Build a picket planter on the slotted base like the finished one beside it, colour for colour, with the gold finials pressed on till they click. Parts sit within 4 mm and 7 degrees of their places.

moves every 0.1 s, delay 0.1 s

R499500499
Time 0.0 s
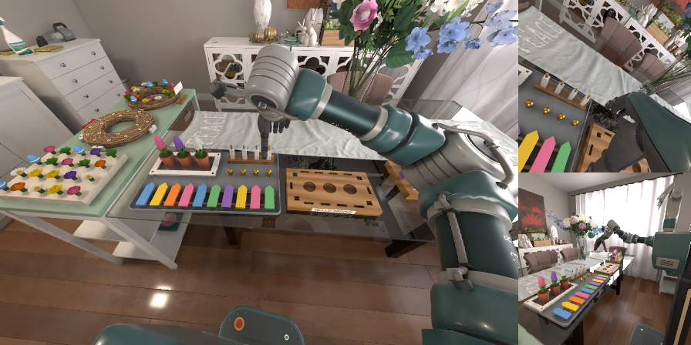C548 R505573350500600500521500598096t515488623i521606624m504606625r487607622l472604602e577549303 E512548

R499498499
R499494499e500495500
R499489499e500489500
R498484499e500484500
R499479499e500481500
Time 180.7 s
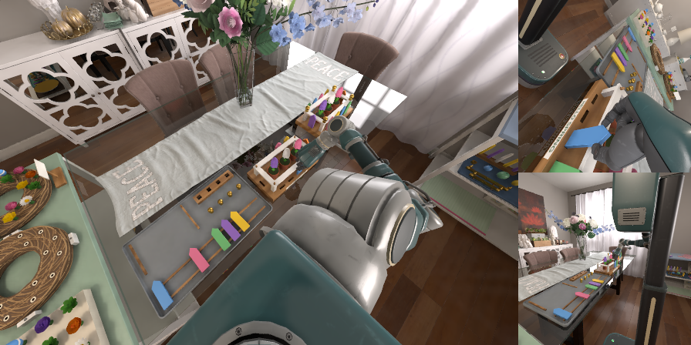C561 R546660356480595525427503432017t515525624i514568626m507545563r490543556l478541551e588604286 E454560

R504506503497500504500
R501505501
R500504500
R500504500
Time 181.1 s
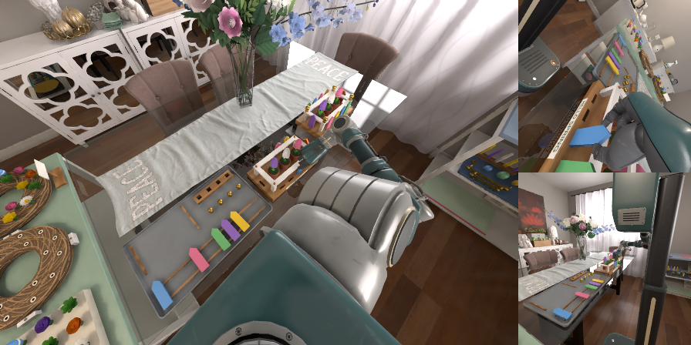C561 R547662357475595521427496432017t514525624i514568626m507545563r490543556l478541551e587605288 E454560

R499504500
hold
hold
Rt502509498i502489497
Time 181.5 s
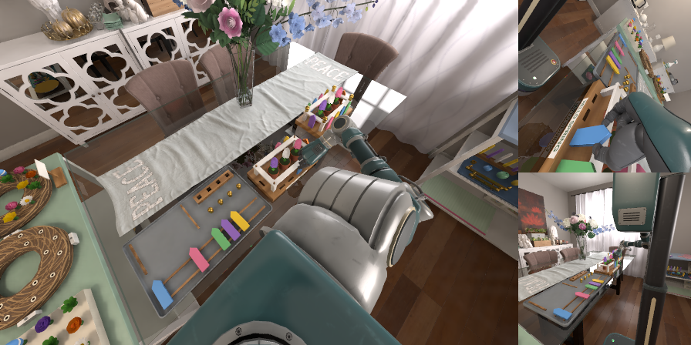C560 R547662357475595521427496432017t514525624i514569626m507545563r490543556l478541551e587605288 E454560

R499504500498500499500t501503499i501496499
Rt500499500i500501500
R499503500498500499500t500498500i500501500
R499503499498500498500t500497501i500501500
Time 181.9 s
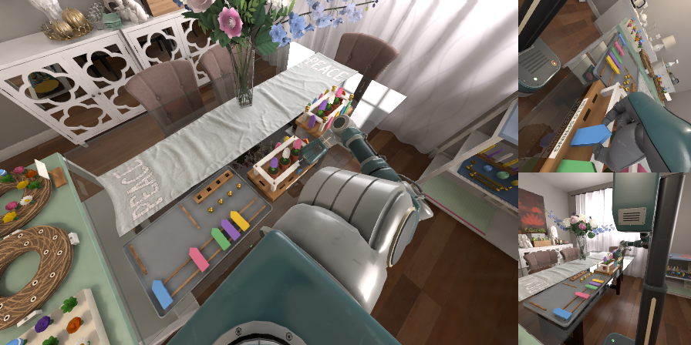C560 R548662358476595520426496432018t513525623i514572626m507545563r490543556l478541551e587605289 E454560

R498502500t500496501i500501500
R498494500t501495501i500501500
R497484499499500499500t501495501
R489475492497499498500i500501500m500499502r500499501l500499501
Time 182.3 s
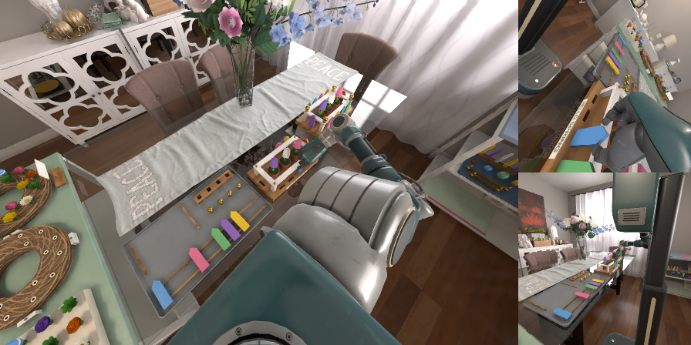C561 R547659357478596518426496432023t514521624i514573626m507545563r490543556l478541551e587603289 E454560

R479472484495499496500t501500500m500499505r500500503l500499504
R467477474494499493500i501500500m500500506r500499504l500499503
R458485468493500492500m500500506r500499503l501499506
R453492464493500492500m500500506r500497504
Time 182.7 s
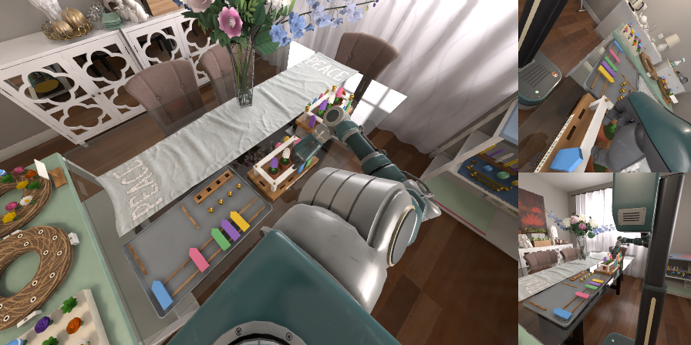C561 R538651349485598512427497432023t514521624i515573626m507545568r490542560l478540554e589602288 E454560

R452495464492499493500m499499505r500498504l501499504
R453497464492499493500r500498503l500500502
R453499465492499493500r500500502l500500501
R453501464493500492500m500500501r500500502
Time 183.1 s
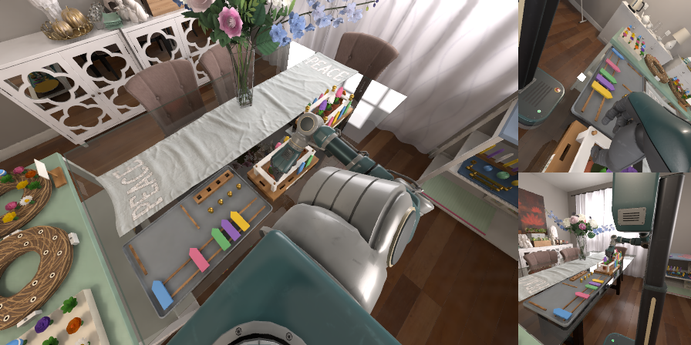C561 R516649332497600499427498431022t515521624i515573626m506544574r490539564l478539559e586604292 E454560

R453502464493500492500
R453503464492500493500
R453503464492499493500r500501501
R453504464492499493500
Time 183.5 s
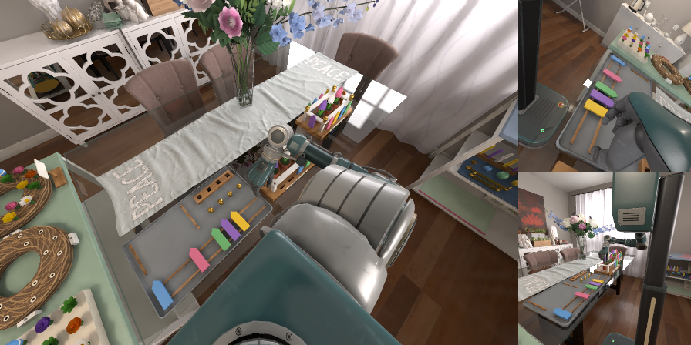C561 R498650317509599489428499431022t515521624i515573626m506544574r490540566l478539559e576610300 E454560

R453505464493500493500e460525510
R453506464493500493500e455527505
R453506463493500493500e452525502
R453506463492500492500e451522499
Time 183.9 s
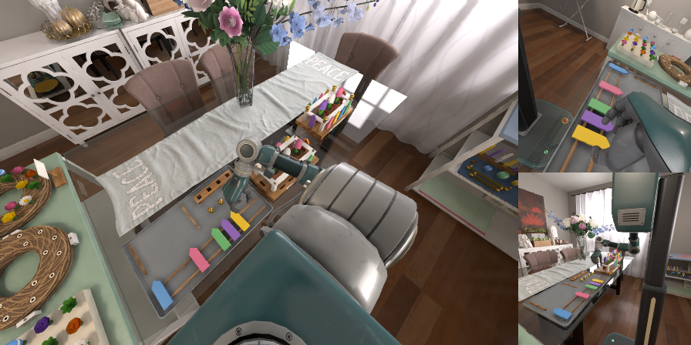C561 R479652302520596479428499431022t515521624i515573626m506544574r490540566l478539559e558620303 E454560

R454507463492500493500e450520496
R454507464494499494500e452517493
R455508464496499496500e454515489
R455508463498500498500
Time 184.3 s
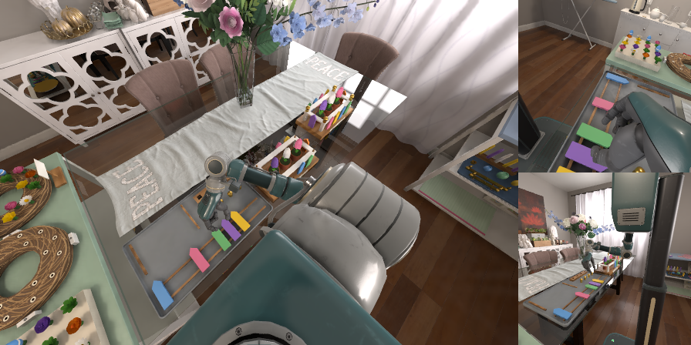C561 R460656287529591470429500430022t515521624i515573626m506544574r490540566l478539559e538628300 E454560

R455508462
R456509462
R456510463e463503490
R455510463e464497502
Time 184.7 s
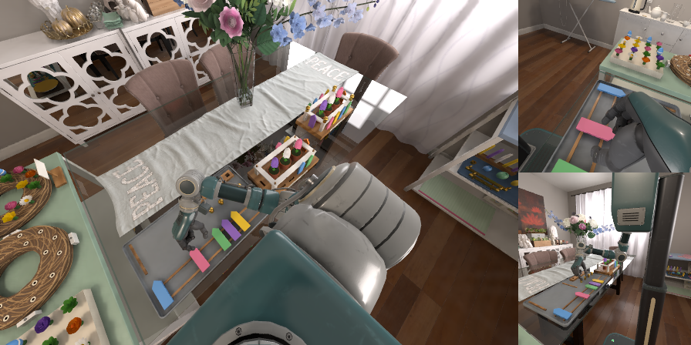C561 R441659272530590469429500430022t515521624i515573626m506544574r490540566l478539559e521631295 E454560

R455510464e463491511
R457512464e462491506
R458513465e461494492
R460513466
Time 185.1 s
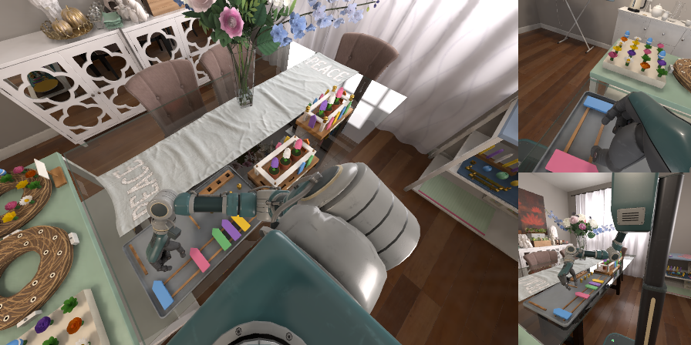C561 R423664257530590470429500430022t515521624i515573626m506544574r490540566l478539559e505628296 E454560

R464512469
R470513474e470494486
R475513479e473491495
R481513484e478490502
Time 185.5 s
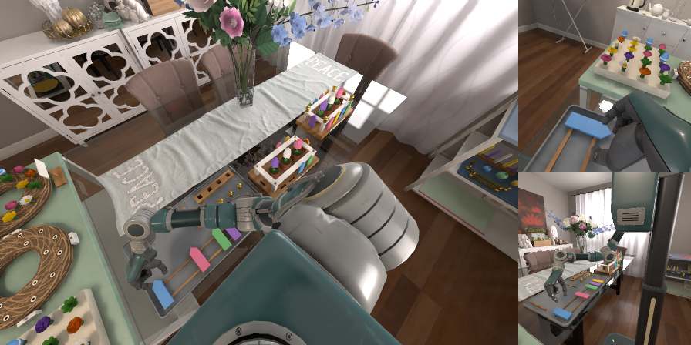C560 R410670247530590469429500430022t515521624i515573626m506544574r490540566l478539559e492625290 E454560

R487513489e484491503
R494509494e491495502
R498503497
hold
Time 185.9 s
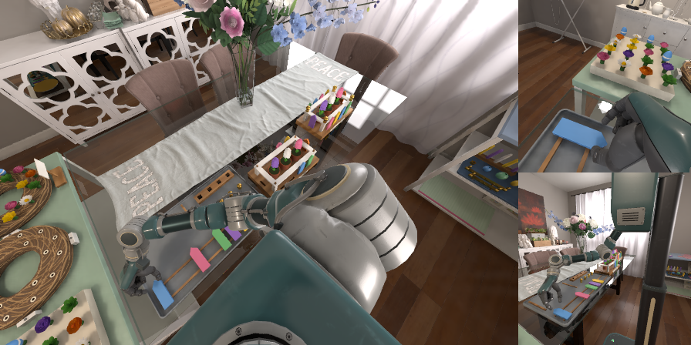C561 R406673244530591469429500430022t515521624i515573626m506544574r490540566l478539559e488622291 E454560

hold
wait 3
R502500499
hold
hold
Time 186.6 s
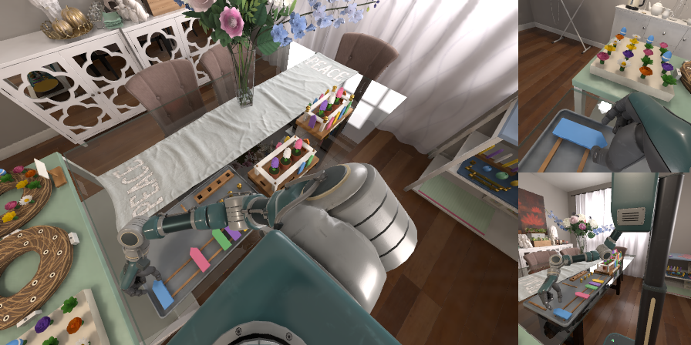C561 R407673244529591469428499430022t515521624i515573626m506544574r490540566l478539559e488623291 E454560

hold
R500510498e496497502
R500520498501499499500e492495503
R500522498e490494504
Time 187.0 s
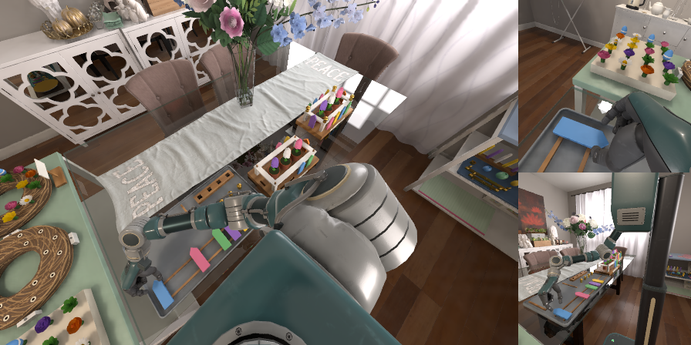C560 R407678243530590470429500430022t515521624i515573626m506544574r490540566l478539559e487622292 E454560

R500517498501499499500e491494503
R501509499e495496502
R501503499e498498501
hold
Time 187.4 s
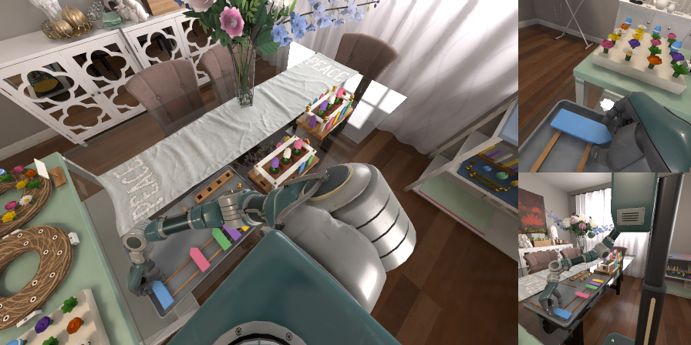C561 R407682243531590471430501429022t515521624i515573626m506544574r490540566l478539559e484620293 E454560

R500500500
hold
Rt501502500i500496499
Rt501504500i500494499
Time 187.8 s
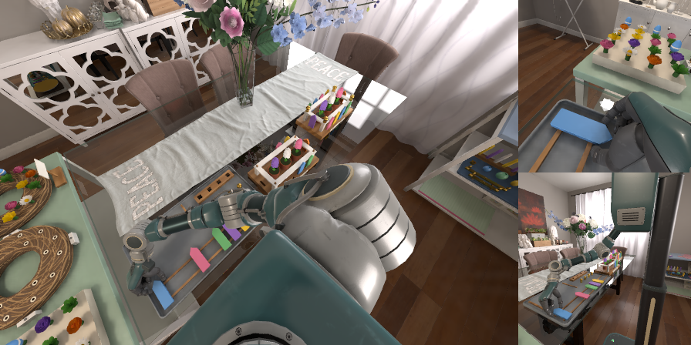C561 R407682243531590471429501429022t515521624i515573626m506544574r490540566l478539559e484620293 E454560

Rt500504500
Rt500500501i500499500
Ri500501500m500500499r500500499
R501497499499500500500
R501494499499500499500t500502499i500498500l501500499e498497506
